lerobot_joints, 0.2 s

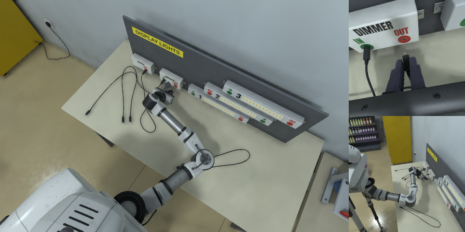R joints 21 81 -80 109 -141 90 74, 801 280 61, 72 10 -69, 14 -99 0, 12. Torso joints 538. Base. Camera 349 -134 1116, 31 26 -91, 63 -77 -1
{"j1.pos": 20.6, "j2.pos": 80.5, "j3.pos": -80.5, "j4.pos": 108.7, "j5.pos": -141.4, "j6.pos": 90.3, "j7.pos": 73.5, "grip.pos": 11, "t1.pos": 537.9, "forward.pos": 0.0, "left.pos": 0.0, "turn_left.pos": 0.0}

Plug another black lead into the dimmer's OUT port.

{"j1.pos": 20.5, "j2.pos": 80.4, "j3.pos": -80.4, "j4.pos": 107.6, "j5.pos": -141.5, "j6.pos": 89.9, "j7.pos": 73.4, "grip.pos": 0, "t1.pos": 538.0, "forward.pos": 0.2, "left.pos": 0.1, "turn_left.pos": 0.0}
